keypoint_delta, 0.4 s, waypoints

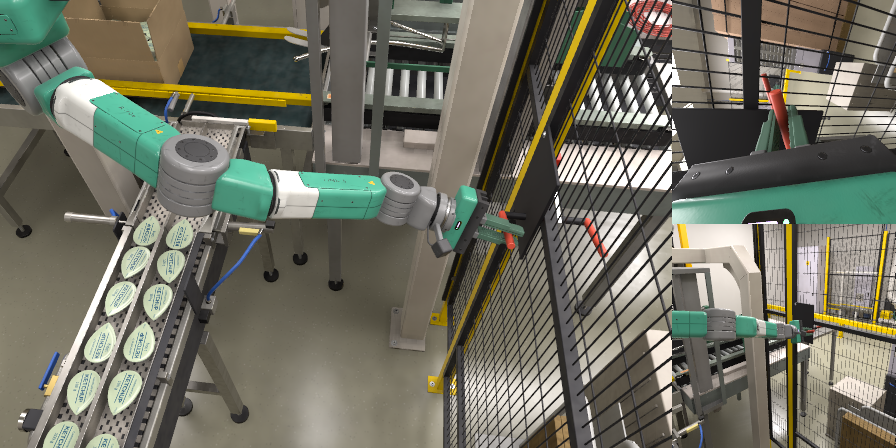R 309 771 544, 95 23 -20, -28 91 -31, 13. Base. Camera 2052, -1 80 60, 100 1 0

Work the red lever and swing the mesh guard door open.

R499528484498514513508492539 B500500500
